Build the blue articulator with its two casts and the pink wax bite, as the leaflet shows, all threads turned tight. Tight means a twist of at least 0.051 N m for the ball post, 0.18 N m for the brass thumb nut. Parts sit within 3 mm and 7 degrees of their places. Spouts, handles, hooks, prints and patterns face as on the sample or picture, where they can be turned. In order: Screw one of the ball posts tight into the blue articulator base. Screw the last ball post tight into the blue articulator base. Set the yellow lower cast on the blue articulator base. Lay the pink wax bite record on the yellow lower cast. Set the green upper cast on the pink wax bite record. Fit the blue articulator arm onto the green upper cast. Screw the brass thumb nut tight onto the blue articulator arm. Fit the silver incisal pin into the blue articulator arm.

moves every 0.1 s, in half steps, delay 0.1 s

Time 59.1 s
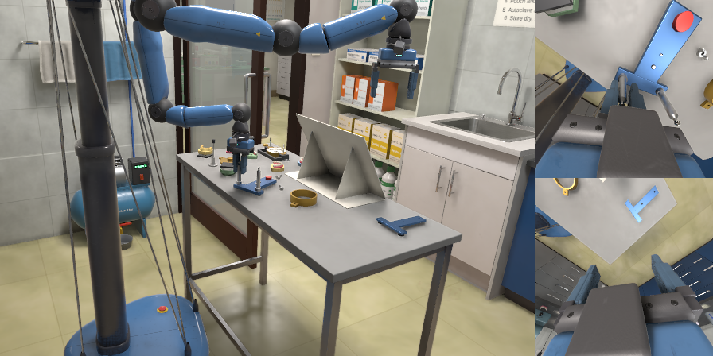C521 R593556572500600500600500494094e516519576 L483649664500600500594500466021e405594682

L500500500500386500500
L500500500500386500500
L500498500499390498500
L498498501500402500500
L498500501500420500478
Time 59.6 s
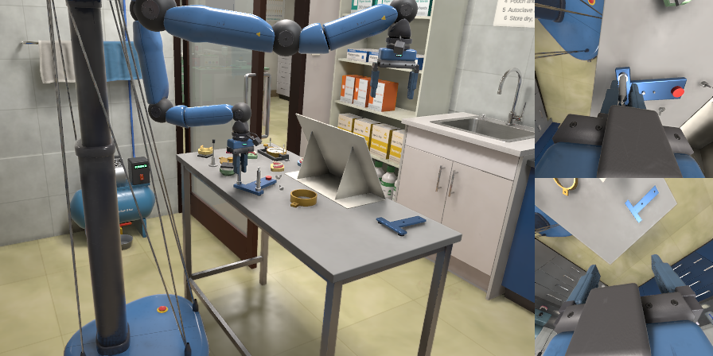C521 R593556572500600500600500494094e516519576 L483649664500600500574500567021e405594682

L500500500500452500500
hold
hold
hold
hold
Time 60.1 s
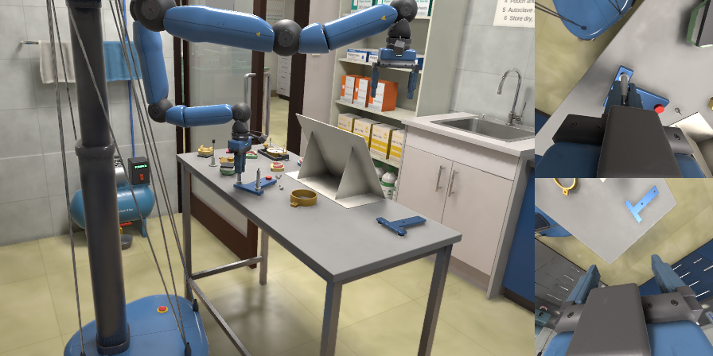C521 R593556572500600500600500494094e516519576 L483649664500600499543501590014e405594682

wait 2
L500502500500534500500
L500502500500570500500
L500502500500594500500
L500502500500608500500
L501502502500612500500
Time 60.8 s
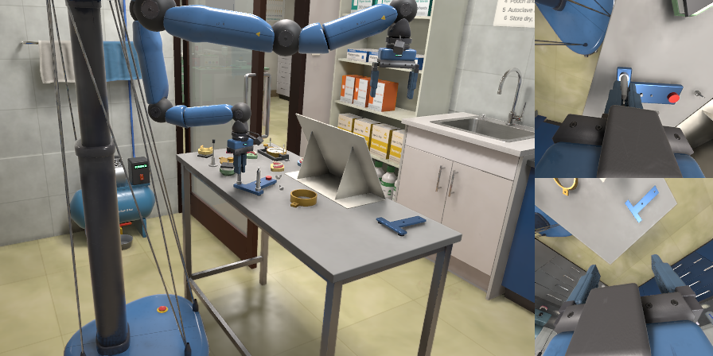C521 R593556572500600500600500494094e516519576 L483649664500600500572500569014e405594682

L502502501500614500500
L502502501500616500500
L502502501500614500500
L502502501500614500500
L504502501500614500500
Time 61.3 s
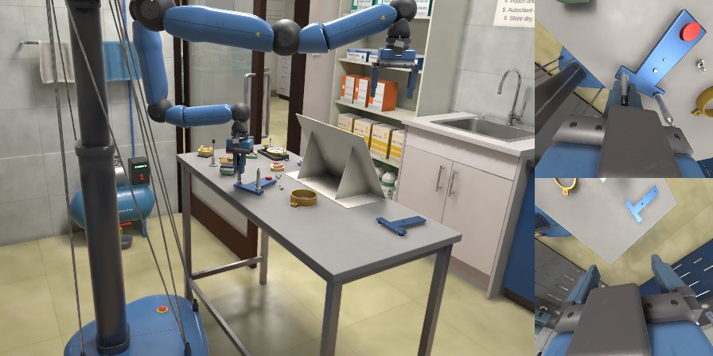C521 R593556572500600500600500494094e516519576 L482649664500600500591500459014e405594682

L504504501500614500500
L504504501500616500500
L506504500500616500500
L506504500500614500500
L506504498500614500500
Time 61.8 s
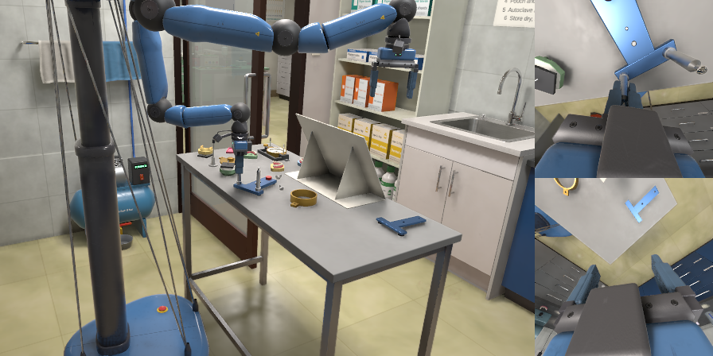C521 R593556572500600500600500494094e516519576 L482649665500600500506500400014e405594682

L506504498500614500500
L506504498500614500500
L505504496500616500500
L505504496500616500500
L505504496500614500500
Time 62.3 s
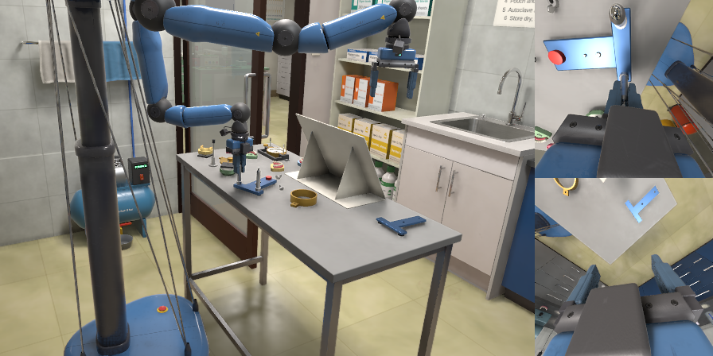C521 R593556572500600500600500494094e516519576 L482649665500600500414500449014e404595682

L503504497500614500500
L503504497500614500500
L503504495500616500500
L503504495500616500500
L501504496500614500500
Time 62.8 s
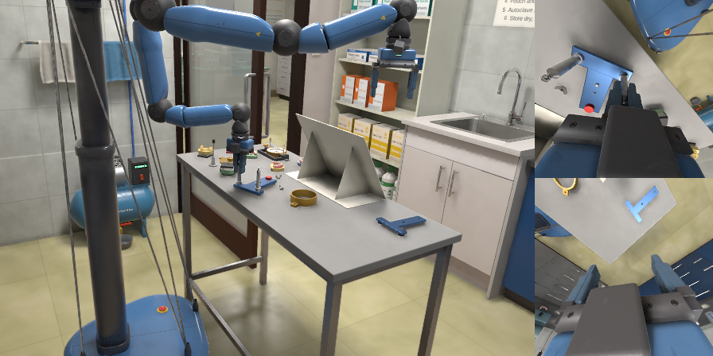C521 R593556572500600500600500494094e516519576 L483649665500600500415500553014e405594682

L501504498500612500500
L501502498500600500500
L501502498500582500510
L499502498500548500508
L499502498500516500500
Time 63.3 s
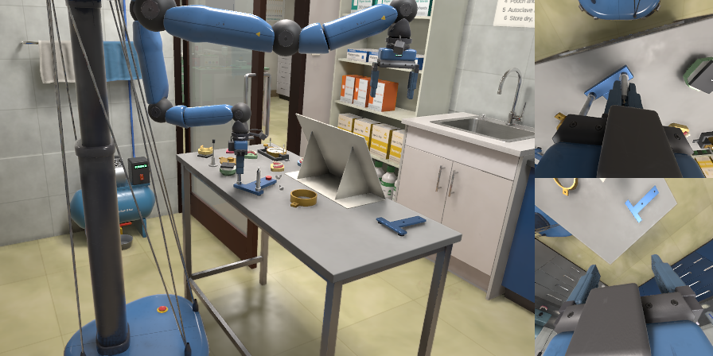C521 R593556572500600500600500494094e516519576 L483649665500600500496500600014e405594682

hold
L500500500500496500500
L500498500500466500500
L500498500500432500500
L500500500500408500500
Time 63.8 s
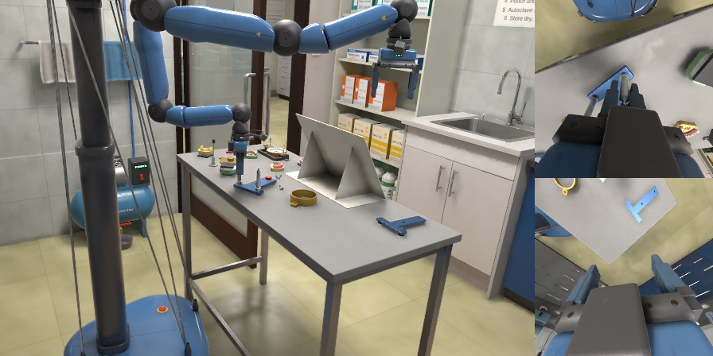C521 R594556572500600500600500494094e516519576 L483650664500600500498500600022e405594682

L500500500500394500500
L500500500500388500500
L500500500500388500500
L498500501500386500500
L498498501502386499500
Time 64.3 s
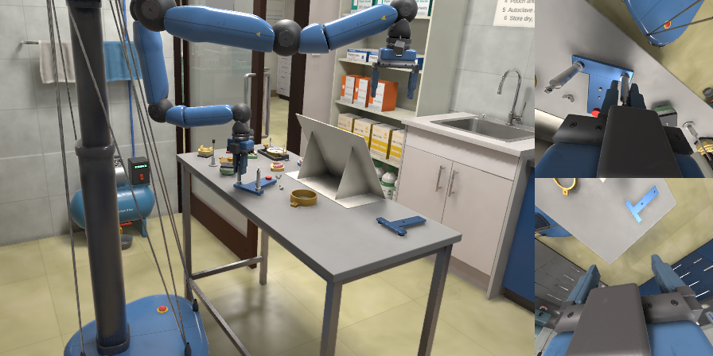C521 R593556572500600500600500494094e516519576 L483650664500600500412500547022e405594682

L500498500502386499500
L500500500500386500500
L500500500500386500500
L500500500500388500500
L500498500500388500500
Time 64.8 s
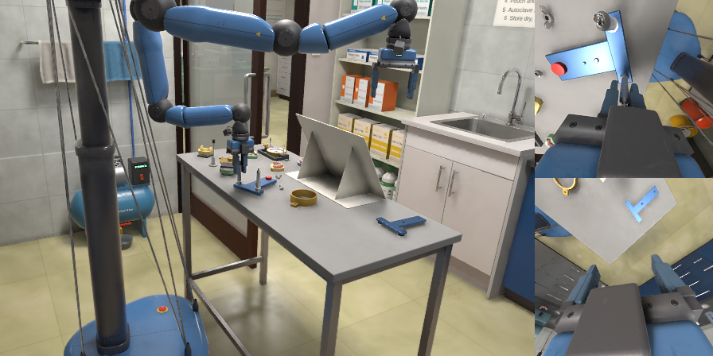C521 R593556572500600500600500494094e516519576 L483650665500600500418500443022e405594682

L498498501500386500500
L498500501500386500500
L500500500500386500500
L500498500500386500500
L500498500500386500500
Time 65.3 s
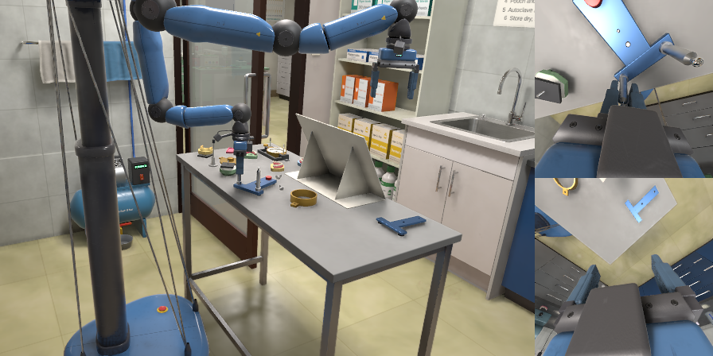C521 R593556572500600500600500494094e516519576 L483650665500600500513500401022e405594682

L500500500500386500500
L499500498500388500500
L498500499499388498500
L498500501499386498500
L500498500500386500500
